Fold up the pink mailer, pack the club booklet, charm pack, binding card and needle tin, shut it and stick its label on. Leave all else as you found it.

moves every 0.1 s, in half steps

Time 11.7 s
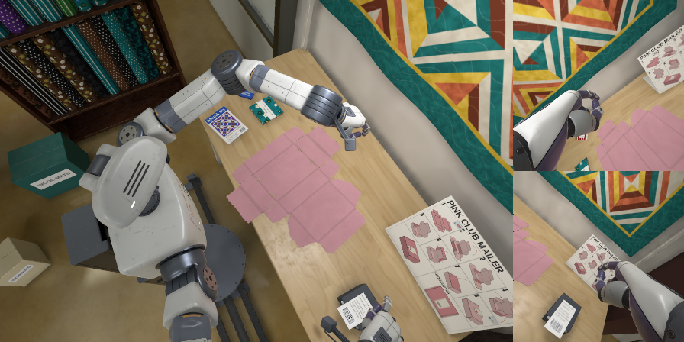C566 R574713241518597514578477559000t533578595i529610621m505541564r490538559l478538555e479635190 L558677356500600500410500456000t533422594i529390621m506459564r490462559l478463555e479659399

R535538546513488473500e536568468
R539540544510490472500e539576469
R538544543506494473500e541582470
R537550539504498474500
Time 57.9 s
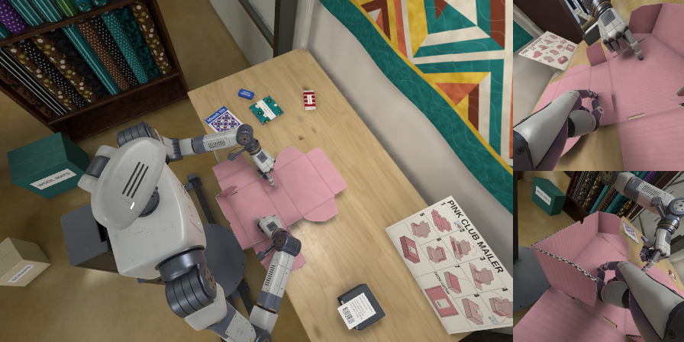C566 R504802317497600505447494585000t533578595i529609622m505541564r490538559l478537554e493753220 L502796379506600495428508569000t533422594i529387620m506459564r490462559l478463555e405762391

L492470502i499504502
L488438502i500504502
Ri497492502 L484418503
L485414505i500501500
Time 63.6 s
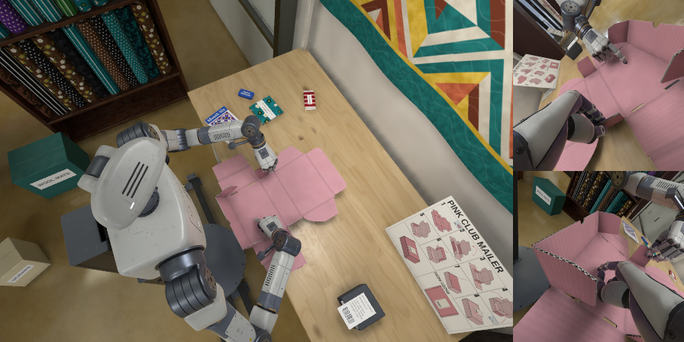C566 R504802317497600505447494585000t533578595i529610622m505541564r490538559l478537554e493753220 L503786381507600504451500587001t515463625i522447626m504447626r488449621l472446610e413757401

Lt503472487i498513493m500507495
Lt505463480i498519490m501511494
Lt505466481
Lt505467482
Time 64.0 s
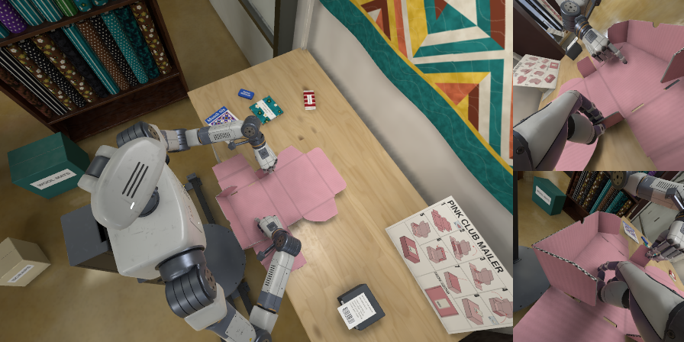C566 R504802317497600505447494585000t533578595i529610622m505541564r490538559l478537554e493753220 L503786381507600504451500587000t515459623i521447625m505446625r488452622l472451610e412757401

hold
hold
Ri497493502 L495494485503492497500
L489490466504482492500
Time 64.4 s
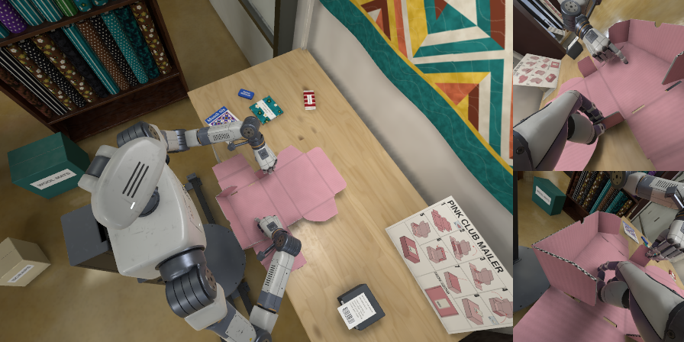C566 R504802317497600505447494585000t533578595i529610621m505541564r490538559l478537554e493753220 L503785380509599506448500585000t516459623i521447625m505446625r488452622l472451610e412758400

L483488457507474489500
L482494464510470486500
L481496466512468486500
Ri495492503 L483500465512466486500m499513493
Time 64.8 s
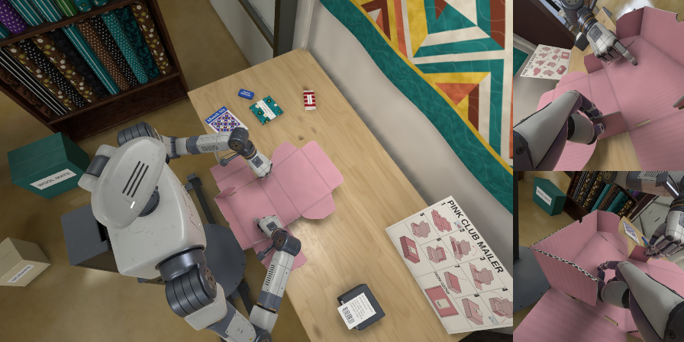C566 R504802317497600505447494585000t533578595i531611621m505541564r490538559l478537554e493753220 L500784373516597516432499573000t516459623i521447625m505446626r487452621l472451610e402761393

L483502465513466488500
L485504465513466488500e457520428
Ri493491504 L485506465513466488500e460520418
L484508463513468488500e459516414
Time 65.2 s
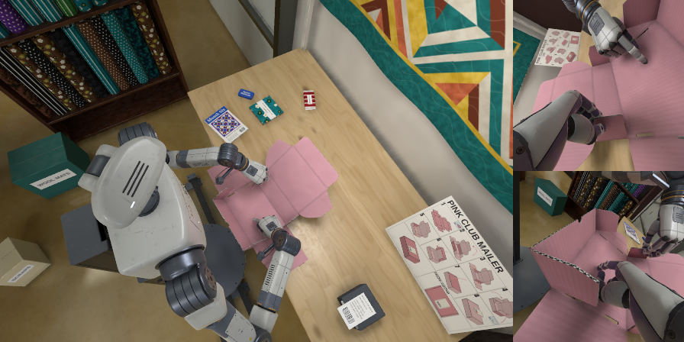C566 R504803317496600504447494584000t533578595i531612621m505541564r490538559l478537554e493753220 L497784369521593531417500556000t515459623i521448625m501445626r487451621l472451610e393765381

Ri492490504 L474514462519478486500e443504425
Ri492490503 L461522462525490486500e425490435
Ri491490503 L453532462529498485500t505468483i499518491m504515492r501502500e413480441
L453540464526500488500t505467482i499519491m504512494
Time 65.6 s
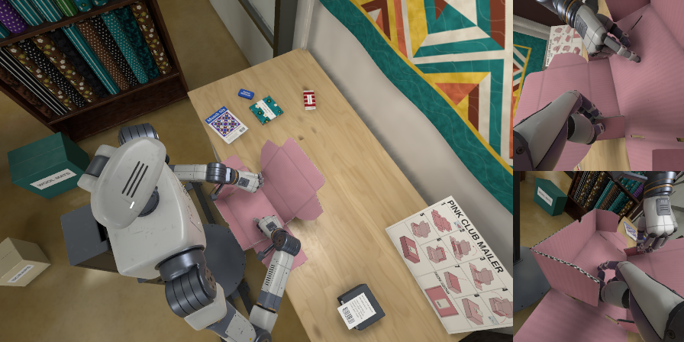C566 R504803317496600504446494584000t533578595i531612621m505541564r490538559l478537554e493753221 L493785365529583548414501551000t515459623i520447625m502445626r487451620l472451610e381763368

Ri491488504 L464542473515500493500
L479540486
L491538497t504467482i500521490m499512494
Ri493487504 L494538502
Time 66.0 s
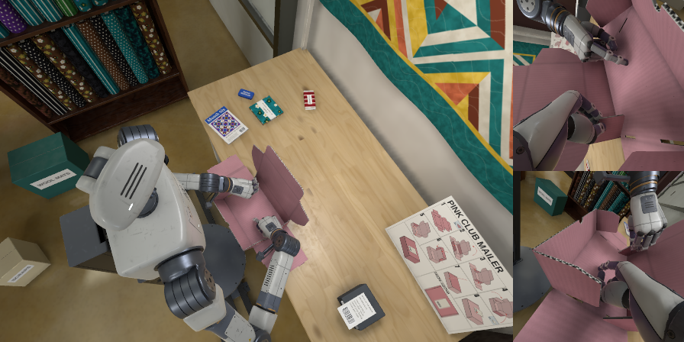C566 R503803316497600504446494584000t533578595i529612620m505541564r490538559l478537554e493753221 L488787361535575556414502551000t516459623i520447626m504448626r488454618l472451610e373761362

Ri493486504
L495534506
Ri493485504
hold
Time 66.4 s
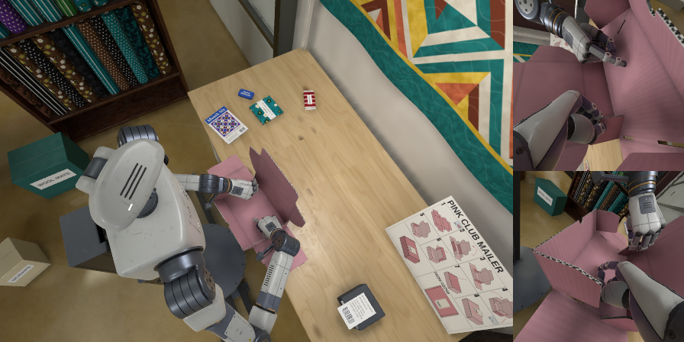C566 R503803316497600505447494584000t533578595i528611620m505541564r490538559l478537554e493753221 L488788360534576556414501551000t517460624i521447625m503449625r488456617l472451610e373761362

Ri493485505
L496532508494498506500
Ri494484505 L492534502498498501500
L491536499501500496500
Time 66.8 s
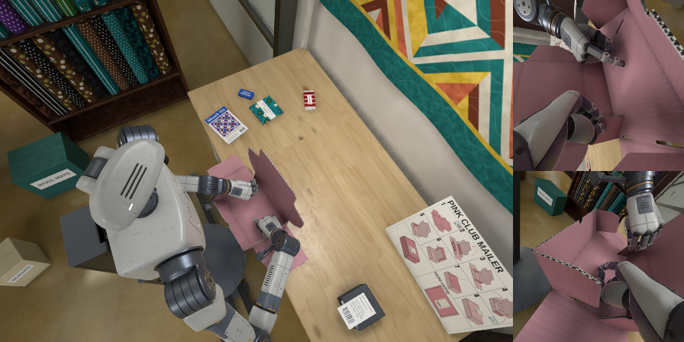C566 R503802317497600505446494584000t533578595i529611621m505541564r490538559l478537554e493753221 L487788360536573558414502551000t517460624i521447625m503449625r488456617l472451610e371760361

L490534495503500491500
L491530497500500494500
Ri494484504 L495528497497500499500
hold
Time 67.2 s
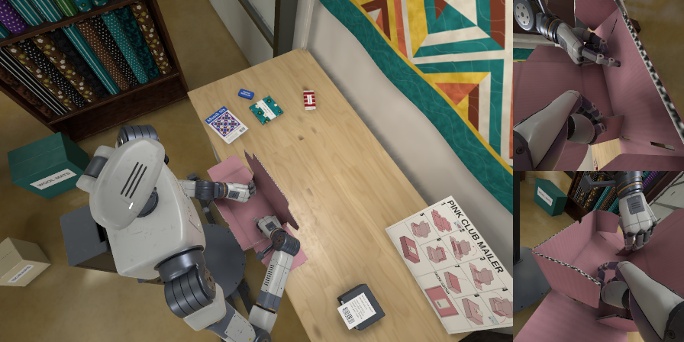C566 R503802317497600505446494584000t533578595i529611621m505541564r490538559l478537554e493753221 L486789359541568561415505552000t517460624i521447625m503449625r488456617l472451610e367758356

Ri493484504 L498524501
L498524501
hold
R510522497489508493500 L503524501492502507500
R508522498489510493500 L505524503492506507500
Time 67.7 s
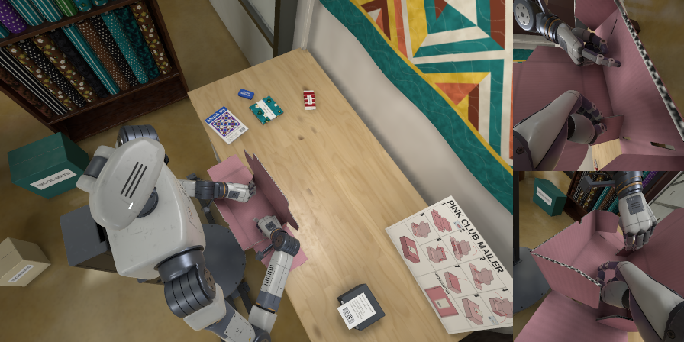C566 R503802317496600505447494585000t533578595i529610621m505541564r490538559l478537554e492753221 L486789359541568561415505552000t517460624i521447625m503449625r488456617l472451610e367758357

R508522498489512493500i493484505 L508524504493508504500
R508522498489512491500 L510524505493508504500
R508522498489514491500 L511524507493508504500
R508522498489514493500 L511524509494510506500
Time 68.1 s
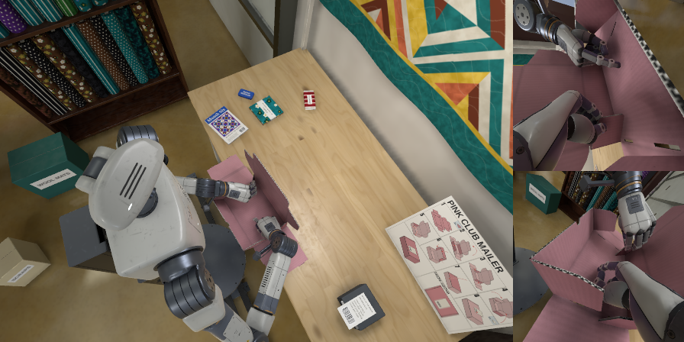C566 R502802316497600505452494587000t533578595i529609622m505541564r490538559l478537554e491753219 L488789359544568558418505557000t517460624i521447626m503450625r489458616l472451610e368758362

R508524498489514493500 L514524510494510506500
R510524497489512493500 L514524512494508506500
L512526511494506506500
Ri493486503 L507526510
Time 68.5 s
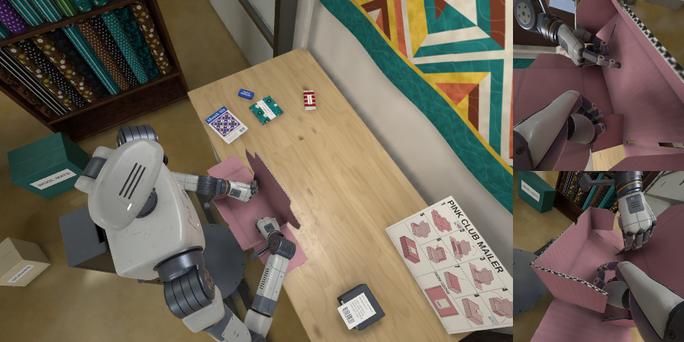C566 R502802316497600505456494590000t533578595i529609622m505541564r490538559l478537554e489753218 L489789359547569556421505561000t518459624i521446626m503451625r489460615l472451610e370759367

hold
hold
R517482493i493486503
R522440485
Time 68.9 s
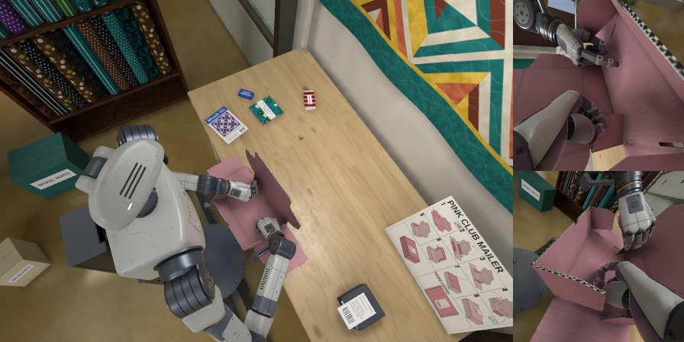C566 R502801315497600504456495590000t533578595i525605623m505541564r490538559l478537554e490753218 L489789359547569555421505561000t518459624i521446626m503451625r489460615l472451610e370759368

R523404480i496490502
R523394478495504497500i504507499
R535412464497512499500i506511498e522466468
R553438448498522501500i506511497e508460451
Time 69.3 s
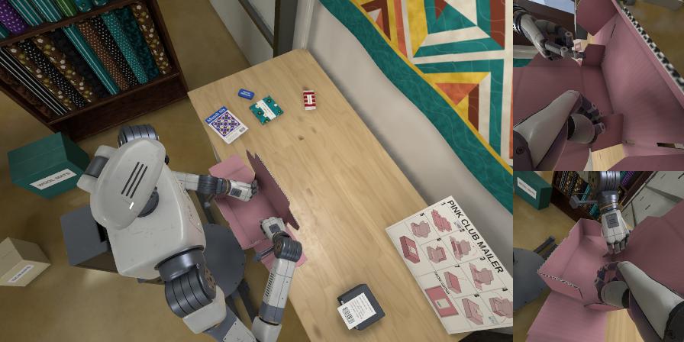C566 R508781309500600501462499592000t533578595i527604623m505541564r490538559l478537554e495747213 L490789359547569555421505561000t518459624i521446626m503451625r489459615l472451610e370759368

R572470434498530501500i503507498e493454437
R582490426500534500500
R586502425500536500500
R584504428500536500500
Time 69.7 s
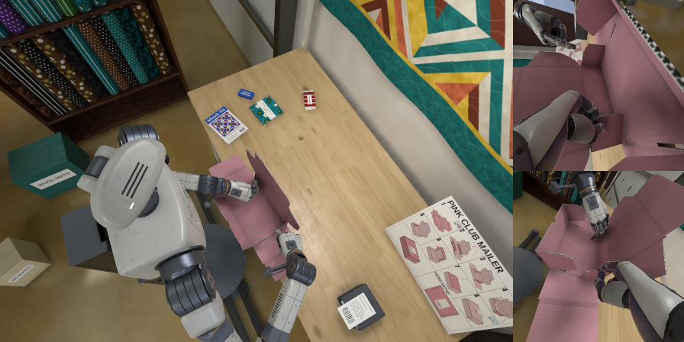C566 R523778294500600501484499599000t533578595i528609622m505541564r490538559l478537554e493737200 L490789359547569556421504561000t518459624i521446626m503451625r489460615l472451610e370759368

R582510435500536500500
R580520442500532500500
R571542459500524500500
R562562478500514500500
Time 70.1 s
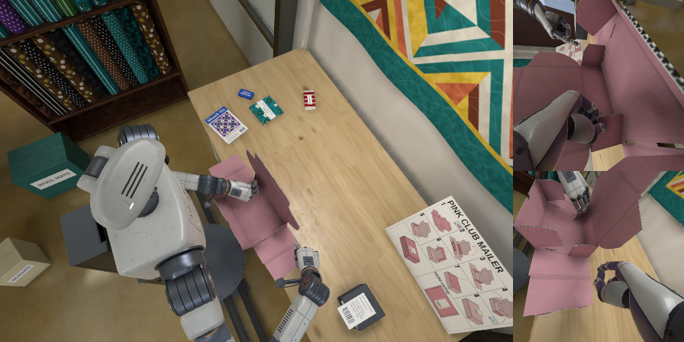C566 R538784284500600502503498600000t533578595i528609622m505541564r490538559l478537554e491732194 L490789359547569556421504561000t518459624i521446626m503451625r489460615l472451610e370759368

R551576497500508500500
R544578507
R532572509
R523560507
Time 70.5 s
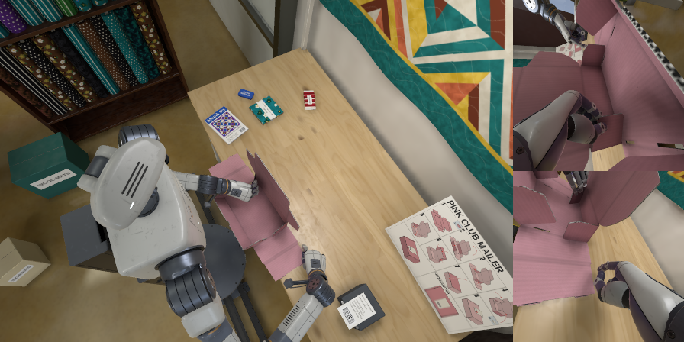C566 R545798284500600502505498600000t533578595i528609622m505541564r490538559l478537554e491739200 L490789359547569556421504561000t518459624i521446626m503451625r489460615l472451610e370759368

R512546505
R503532501
R494516495
R487508492e485500492
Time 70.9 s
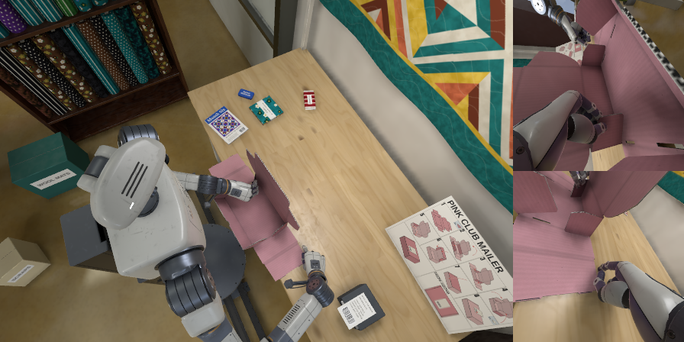C566 R545802284500600502505498600000t533578595i528611621m505541564r490538559l478537554e491741202 L490789359547569556421504561000t518459624i521446626m503451625r489459615l472451610e370759368

R484506490498502501500e482498489 L504526507495504504500
R486504490498506501500 L509526508495506504500
R488504489498508501500 L511526509495508504500
R490504488498508501500i502497501 L512526511495510506500
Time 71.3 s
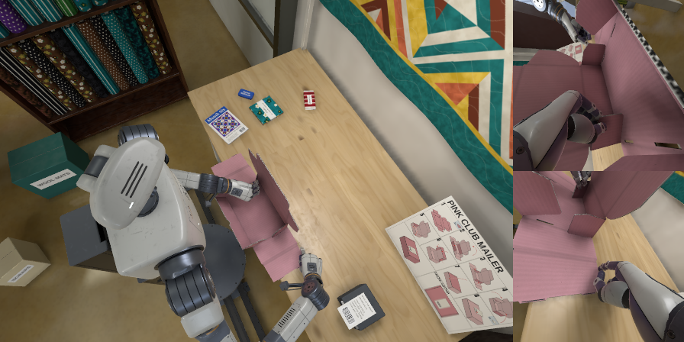C566 R542803281501600502510498600000t533578595i528612621m505541564r490538559l478537554e487740200 L491789359549569554423505564000t518459624i521446626m503450625r489461615l472451610e371759371

R490504488498506501500 L511524509495510506500
R490504487498506501500i501496501 L512524511495510506500
R488504487498508501500i501496501 L511524509495510506500
R491502490498508501500i500495501 L511522507497510505500
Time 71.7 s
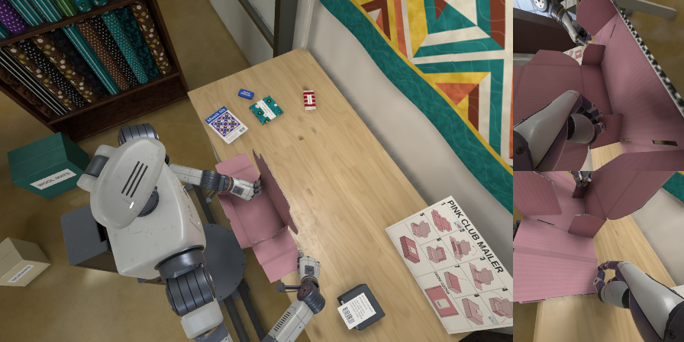C566 R540803279501600502515498599000t533578595i529612620m505541564r490538559l478537554e484739197 L493789360552570550427505568000t517458623i521445626m503449625r490461615l472451610e374759377

R499492498i500495502
R509478503
R510452505i500496502
R499432503503500501500i500501500
